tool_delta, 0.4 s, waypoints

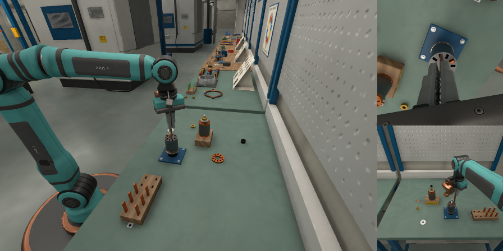R -83 361 595, 0 100 0, -93 0 -38, 4. Camera 555, -2 52 85, 100 3 0

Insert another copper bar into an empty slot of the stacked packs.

R499497517500498499496
